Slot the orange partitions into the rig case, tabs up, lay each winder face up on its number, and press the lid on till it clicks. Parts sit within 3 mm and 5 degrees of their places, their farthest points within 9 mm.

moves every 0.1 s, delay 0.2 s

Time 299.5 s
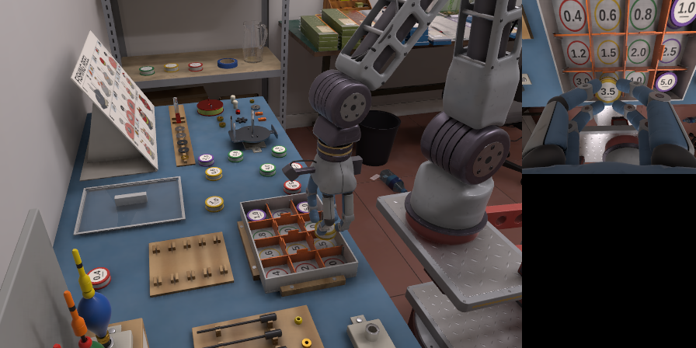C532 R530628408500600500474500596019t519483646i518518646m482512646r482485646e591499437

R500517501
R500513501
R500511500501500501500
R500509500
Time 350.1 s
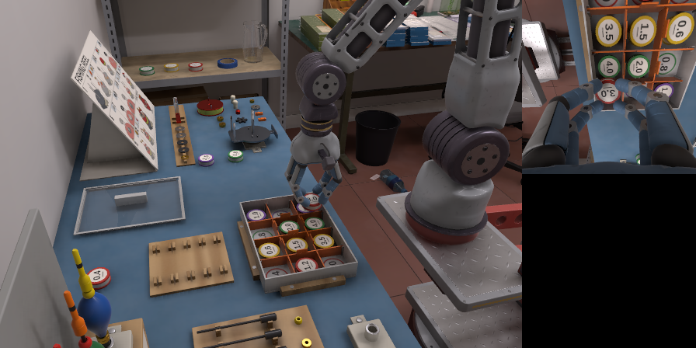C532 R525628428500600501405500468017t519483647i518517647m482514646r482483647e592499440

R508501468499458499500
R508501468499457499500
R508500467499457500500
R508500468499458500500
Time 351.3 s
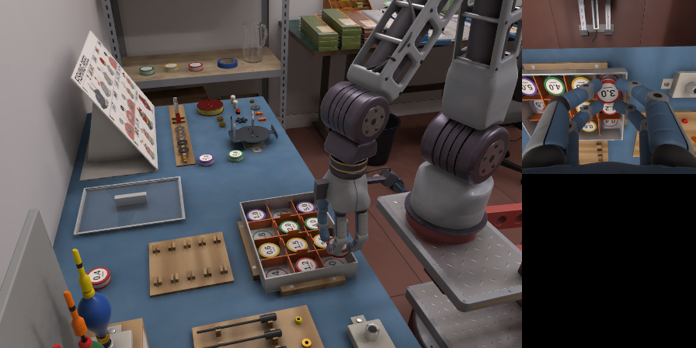C532 R534628395500600500526500404017t519483647i518517647m482514646r482483647e590500433

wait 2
R499507501493502498500
R497514502487504497500
R497515502488503498500
R498512501493502499500
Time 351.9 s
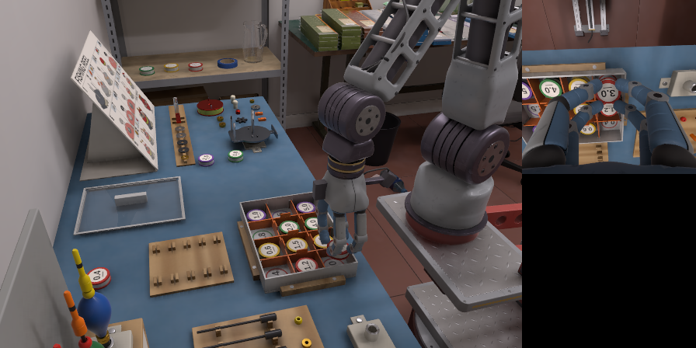C532 R534630395502600493524493403017t519483647i518517647m482514646r482483647e589500433

R499510501
R500509501
R500505500
R500502500i500494498r500505498
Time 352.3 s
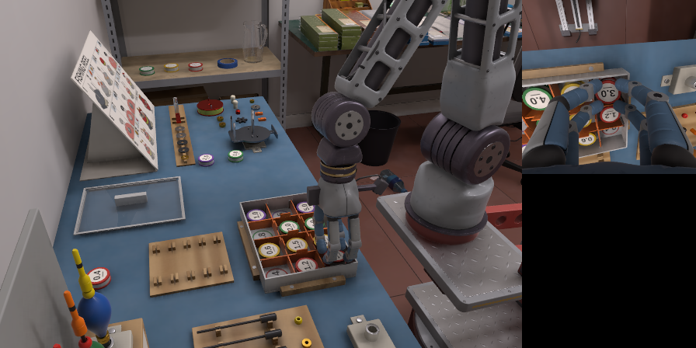C532 R533635395503599485521484404017t519483647i518517647m482514646r482483647e585500433

Rt500501499i500496499m500498499r500503499
Rt500499499i500499499m500502500r500500499
Rt500498500i500502500m500504501r500498500
Rm500505500
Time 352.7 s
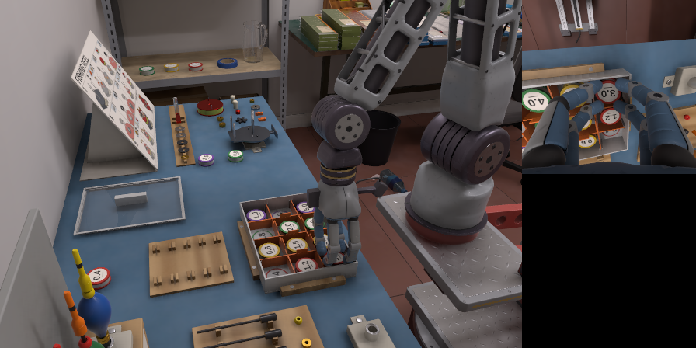C532 R533636395503599485521484404017t519483646i518517647m482514646r482483647e584501432

hold
Rm500502500r500497501
hold
Rr500496501
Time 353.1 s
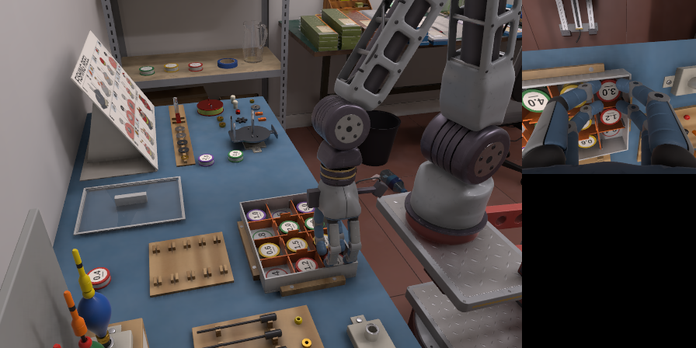C532 R533636395503599485521484404020t519482646i518518647m482519646r482483646e584501432

Ri500502500
hold
R500499500r500496501
R500495500r500495501
R500489500501500500500t500498500i500503500m500501500r500494501
R498478499508500501500t500495500i500504500m500504500r500495500
R493471497514500502500r500498500
R475475496511499502500
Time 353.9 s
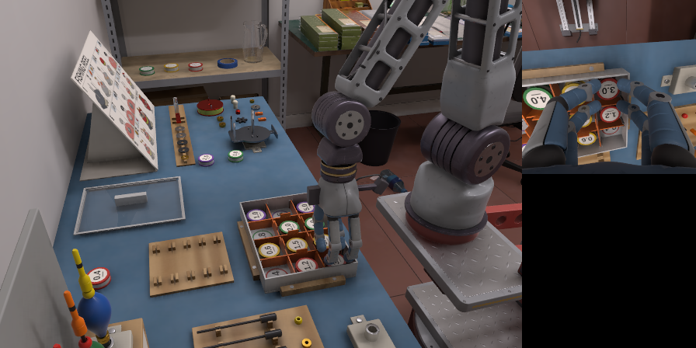C532 R533634395503599485521485403022t519481647i518520647m482519647r482479647e586500433

R456486496505499501500
R447492497502499500500
R446493496
R446494496500498501500
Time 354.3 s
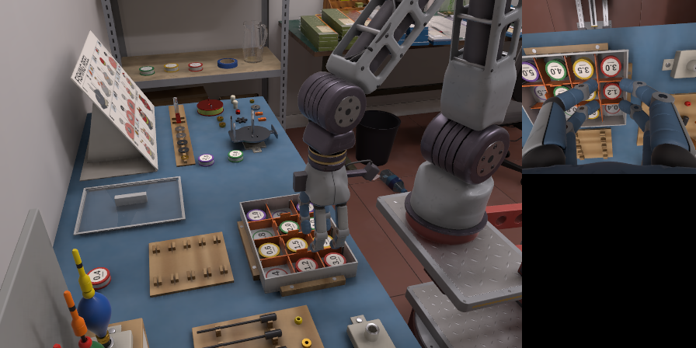C532 R523624394501600499523499403030t519477647i518523647m482523647r482476647e585500431

R447494496500498501500
R447494495
R447494495500499500500
R447494496500498501500
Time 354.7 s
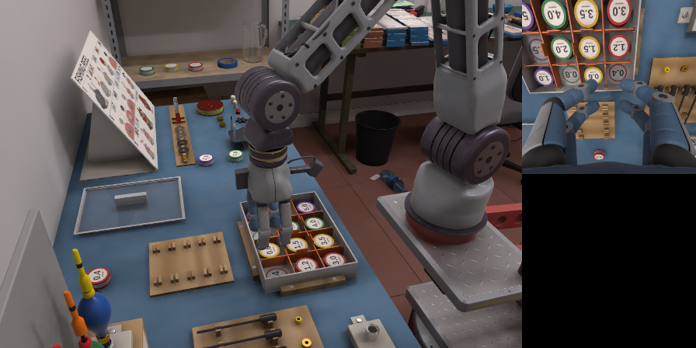C532 R499621392501600500525500403030t519477647i518523647m482523647r482477647e569505426

R447494496500498501500
R447494496
R446494496500499500500
R447493495500498501500
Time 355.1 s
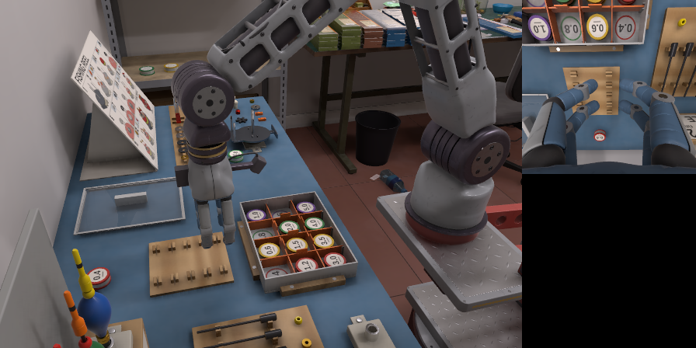C532 R476618389501600500527500404030t519477647i518523647m482523647r482477647e554512421

R447494496
R447493496500499501500
R447494496500498500500
R448495495
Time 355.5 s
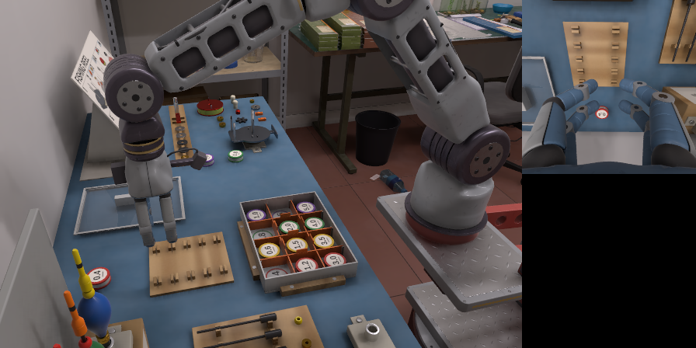C532 R453615387500600501529500404030t519477647i518523647m482523647r482477647e537524417

R450498496499499501500
R464514497499499501500
R480534498
R492539499
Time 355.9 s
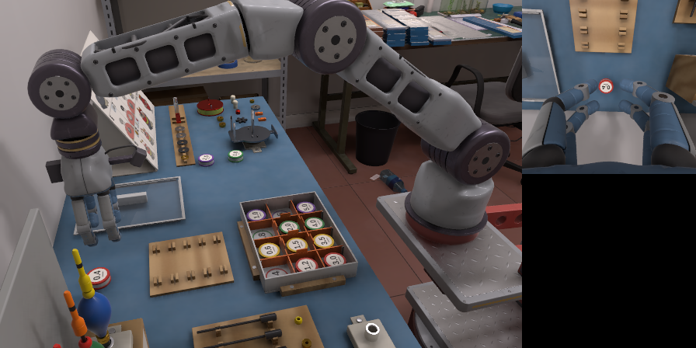C532 R431613384501600500531500405030t519477647i518523647m482523647r482477647e520544414

R498532500
R500518500
hold
hold
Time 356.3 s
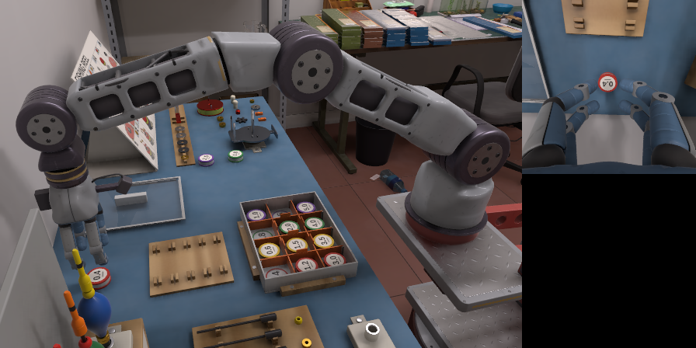C532 R425627384501600500531500405030t519477647i518523647m482523647r482477647e514552413

hold
R500500500
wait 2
R504499503501494498500t500497500i500503500m500503500r500497500
R508498506502488495500t500494500i500506500m500507500r500494500
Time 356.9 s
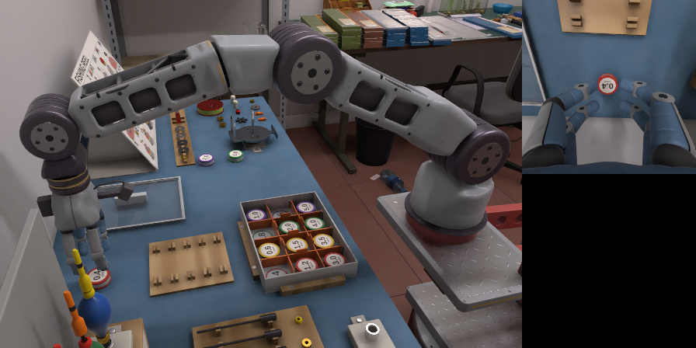C532 R425629384500600500531500405030t519477647i518523647m482523647r482477647e514552413

R509498508503486495500t500491500i500509500m500510500r500491500
R508499507502487495500
R506499504501492497500i500505500
hold
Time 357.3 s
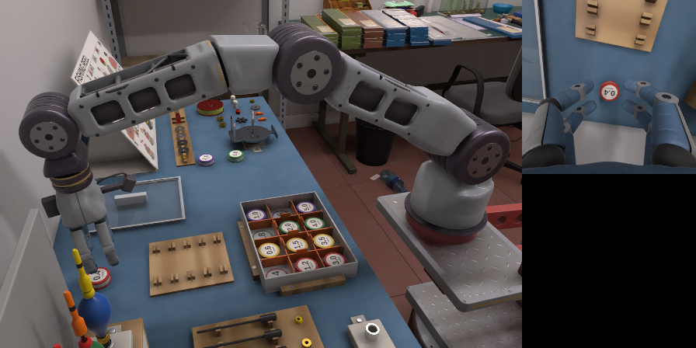C532 R429629387506600504546501411044t519470647i518529647m482530647r482470647e514553413

hold
hold
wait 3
R500510500
R500520500
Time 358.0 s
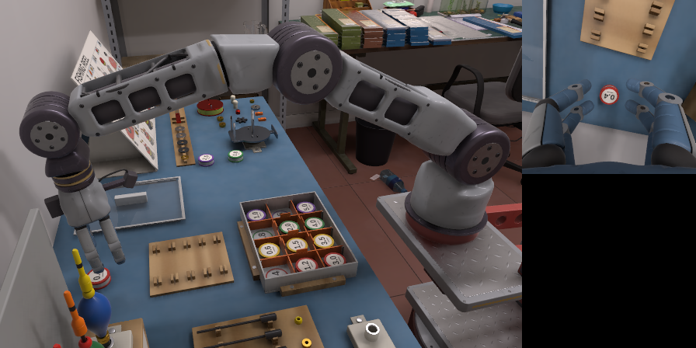C532 R430629387507600504550500414049t519467647i518533647m482533647r482467647e514552413

R500524500
R500522501
R500518501501500500500
R500513500
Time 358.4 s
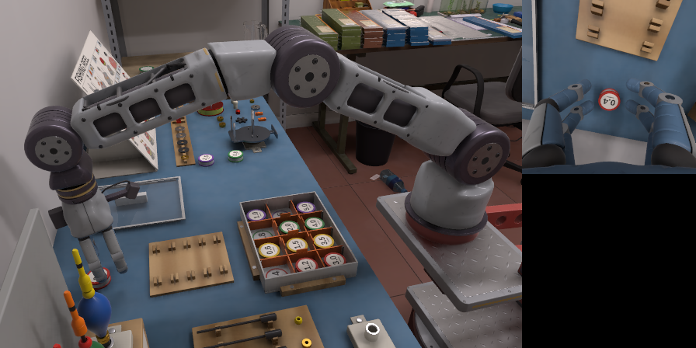C532 R430635387508600505550500414049t519467647i518533647m482533647r482467647e513554413

R500507499
hold
hold
Rt500503500i500496500m500496500r500504500
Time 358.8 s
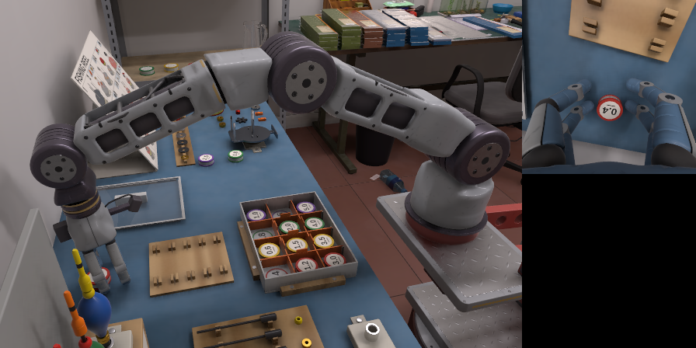C532 R430641388508600505551501414049t519467647i518533647m482533647r482467647e512556412

R500500500t500505500i500495500m500493500r500506500
Ri500495500m500494500
Rt500505500i500495500m500495500r500506500
Rt500505500i500495500m500495500r500505500
Rt500501500i500499500m500499500r500502499
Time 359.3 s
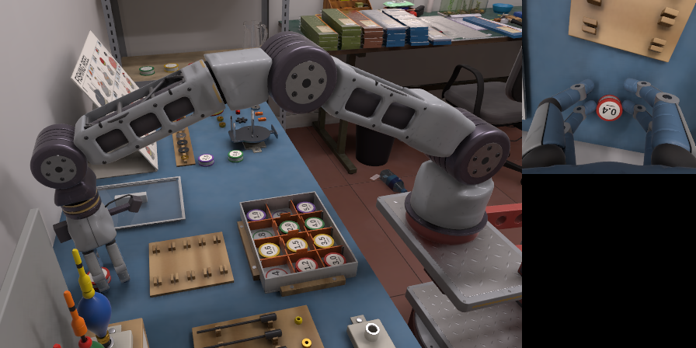C532 R430641387507600505550501414040t519472647i518528647m482528647r482472647e512556412

Rt500502499i500496499m500494499r500506498
hold
hold
hold
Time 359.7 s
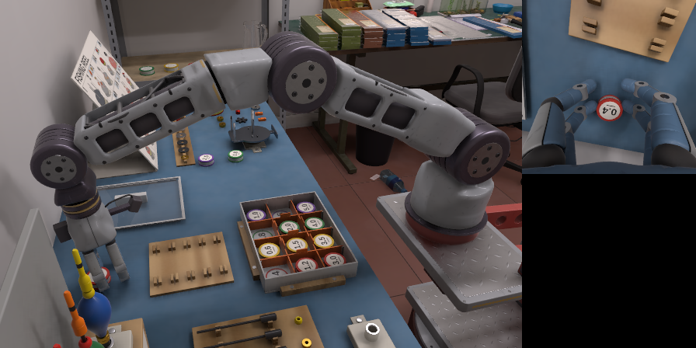C532 R430641387507600505550501414033t519475646i518525646m482527647r482474647e512556412

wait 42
R508500504
R514499508
R511499507t500498500i500502500m500497499r500503499
Rt500495501i500506501m500502500r500498500
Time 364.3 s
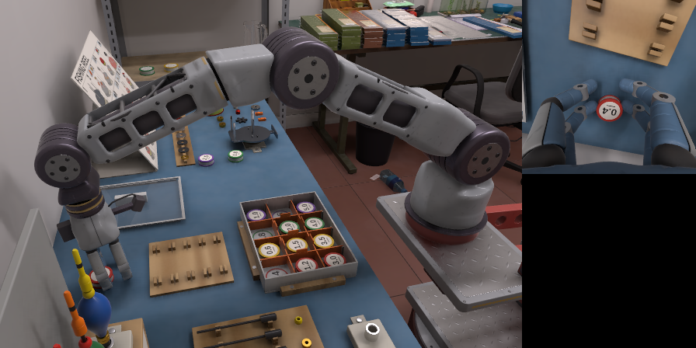C532 R432641389508600505550501414030t519476646i518523646m482527647r482474647e513554412

Rt500493501i500509501m500505500r500495500
Rt500494501r500495500
Rr500496500
hold
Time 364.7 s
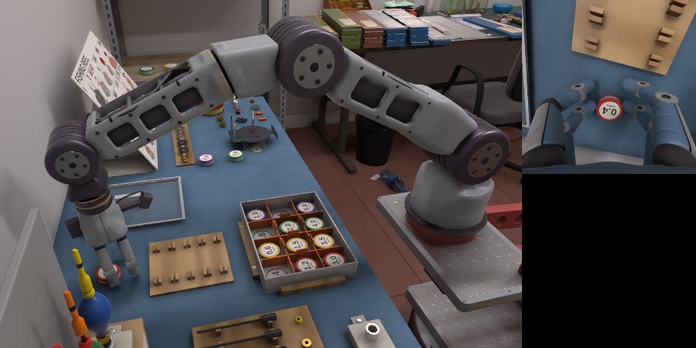C532 R434641390507600505550501414042t519471646i518528647m482530647r482471647e515551414

hold
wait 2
R500490500499500500500
R499480499499500501500t500502500i500498500m500498500r500502500
R496471498498504505500t500505500i500495500m500494500r500505500
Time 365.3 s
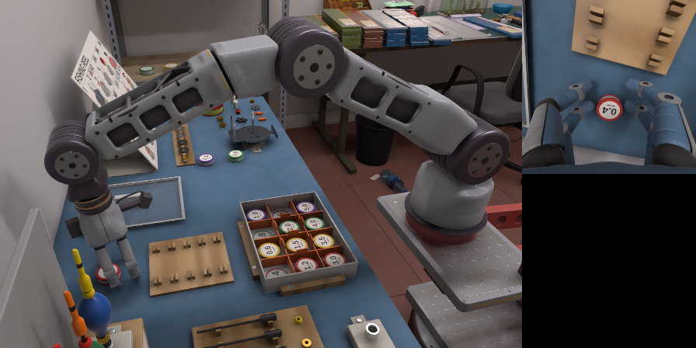C532 R434641390508600505551501414047t519469647i518531647m482532647r482468647e515551414

R492472495497510507500t500505500
R488480493497515505500t500505500i500495500m500494500r500505500
R486495492499516502500t500505500i500495500m500495500r500505500
R491500495500510500500t500503499i500496499m500496499r500504499
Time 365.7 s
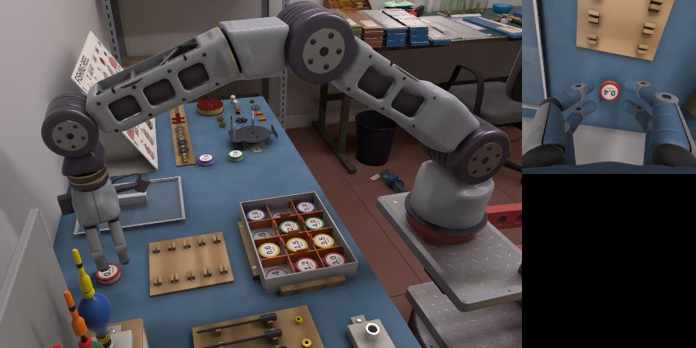C532 R431629388501600501542501409038t519473647i518527647m482527647r482472647e518545415

Rt500504499i500494499m500494499r500506499
Rt500501500i500499500m500499500r500502500
hold
R499500500
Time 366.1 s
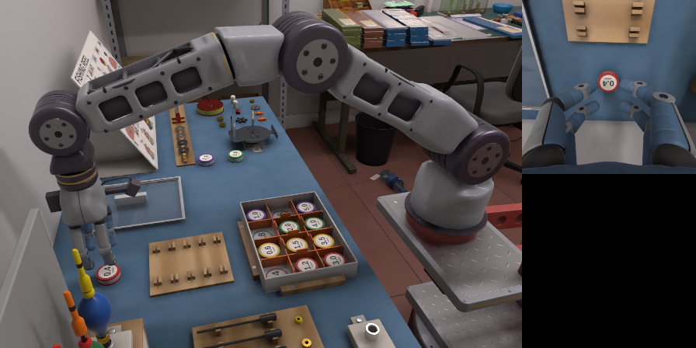C532 R428629386501600501530500405028t519478646i518522646m482521646r482478646e516549414

hold
Rm500501500
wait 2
R501509501
R502517501500501501500
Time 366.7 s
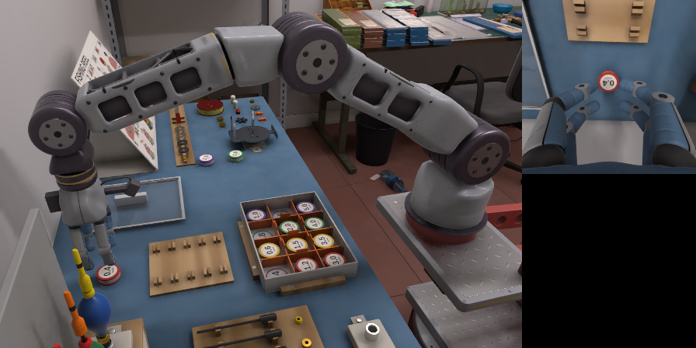C532 R428629386501600501531500405029t519477647i518523646m482523647r482477646e516549414

R502520502
R501516501
R500514501
R500511500
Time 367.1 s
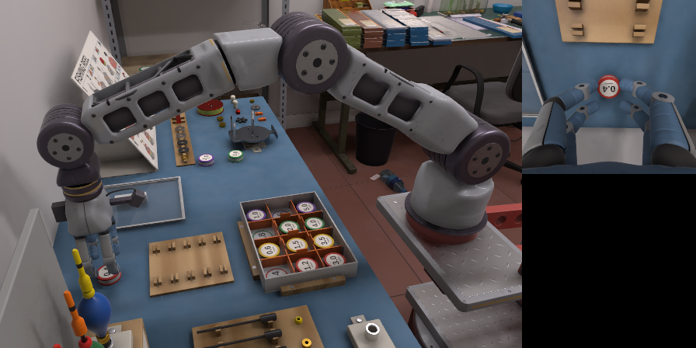C532 R428635387500600501530501405029t519477647i518523646m482523647r482477646e516549414

hold
R500502500
Rt500502500i500499500m500498500r500501500
Rt500505500i500495500m500495500r500505500
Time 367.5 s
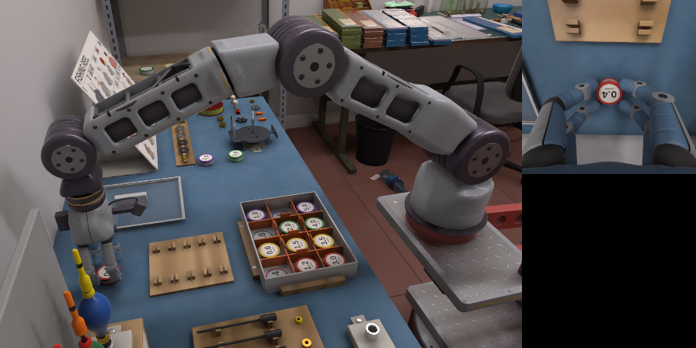C532 R428639387500600501530501405029t519477647i518523646m482523647r482477646e515550414

hold
Rt500505500i500495500m500495500r500505500
Rt499500500i500501500m500495500r500505500
Rt500499500i500501500m500495500r500505500
Rm500494500r500505500
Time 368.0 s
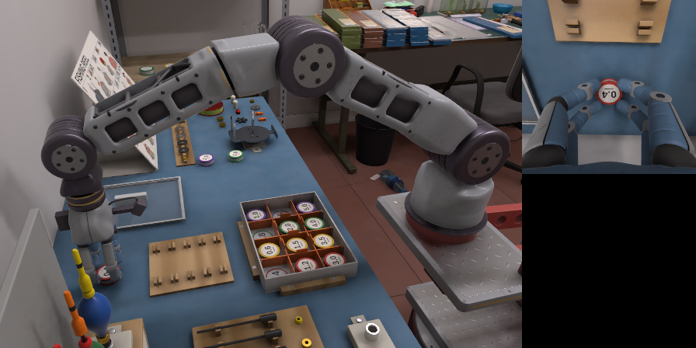C532 R428639387500600501530501405022t519481647i518520647m482519647r482482646e515550414

Rm500493500r500505500
Rm500493499r500506500
Rm500492499r500507500
Rm500491499r500503499
Rt500502499i500498499m500495498r500505498
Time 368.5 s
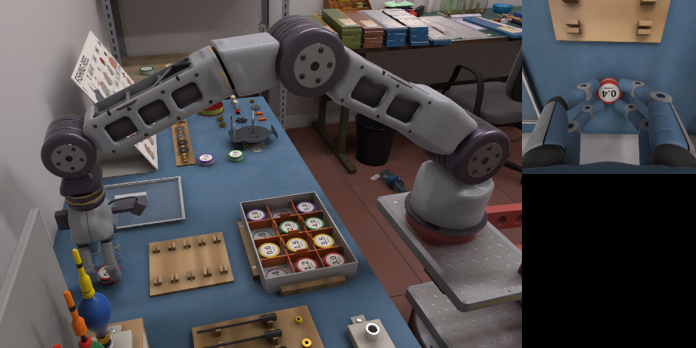C532 R428639387499600500530501405024t519480647i518521647m482515648r482485648e515550414

Rt500505498i500494498m500491496r500508496
Rt500504499
hold
hold
R501491500m500495498
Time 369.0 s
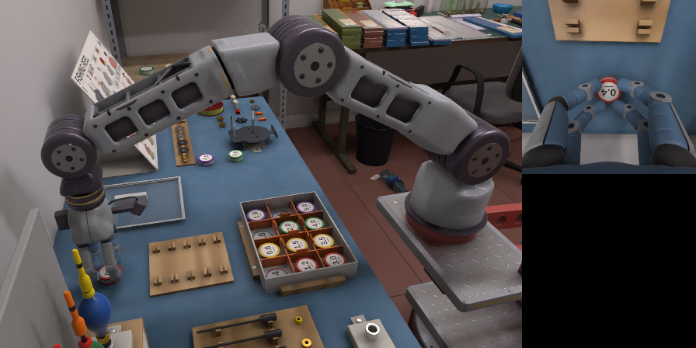C532 R428639387499600500530501405020t519483646i518519646m482512647r482487647e515550414

R501479500
R500463500
R500453500
R501445500
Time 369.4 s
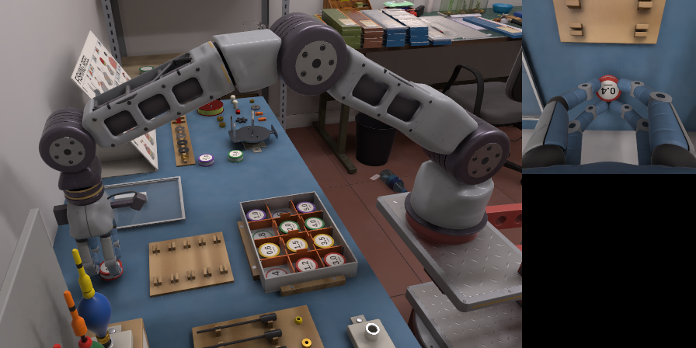C532 R428634387500600501530501405022t519482647i518520646m482508645r482491645e516549414

R506449500
R525470499
R544493498500501500500
R553507498
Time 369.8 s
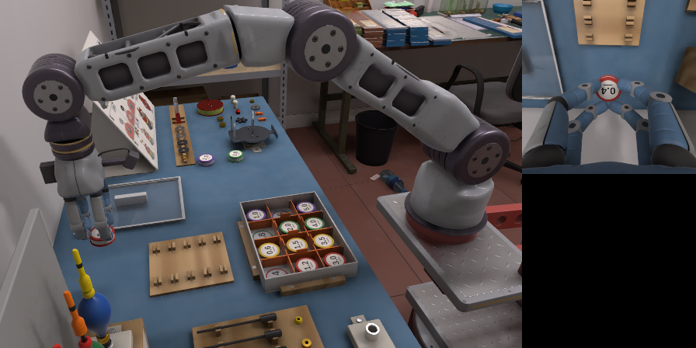C532 R429613387500600500530501404022t519482647i518520646m482508645r482491645e520543415

R555513499
R555514499500501499500
R555514499
R555514499500501499500
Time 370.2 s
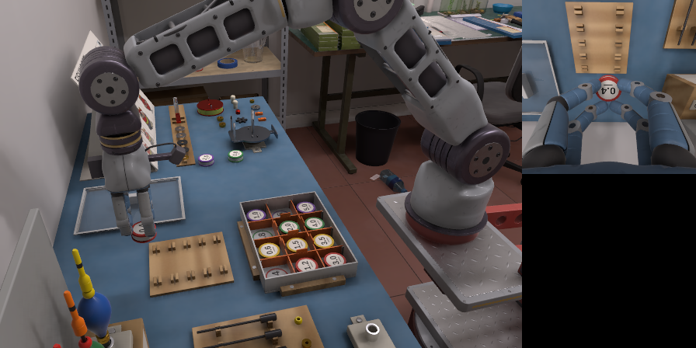C532 R450614387499600500529501404022t519482647i518520646m482507645r482491645e536525417

R555514499
R555514499500501500500
R554514499
R554513499500501499500
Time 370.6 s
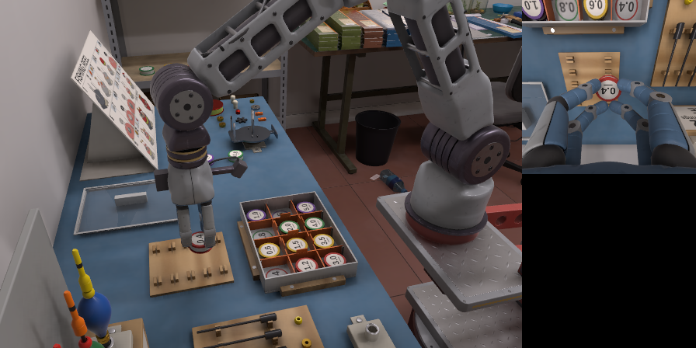C532 R474620387499600500527500404022t519482647i518520646m482507645r482491645e552514420

R552513499500501499500
R543510499
R531508499
R516505500
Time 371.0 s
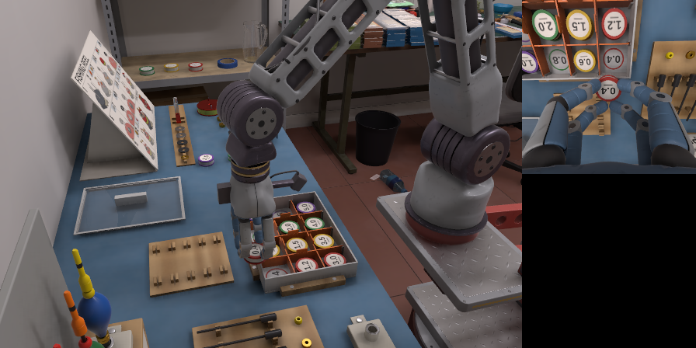C532 R498626387499600500526500403022t519482647i518520646m482507645r482491645e566507422

hold
R500500500
hold
hold
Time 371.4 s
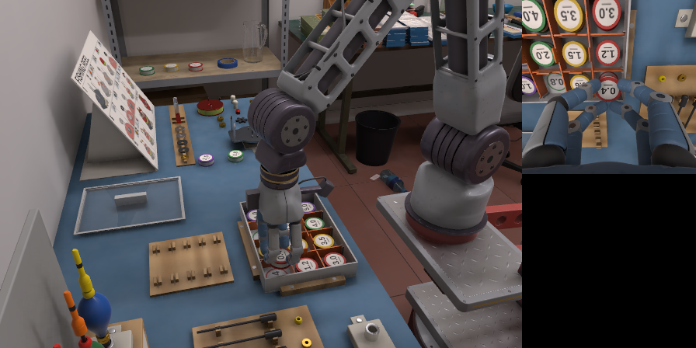C532 R506628387499600500526500403022t519482647i518520646m482507645r482491645e570505423

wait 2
R500506502493500501500
R499512504486500502500
R499513504487501502500
R499511502492501502500
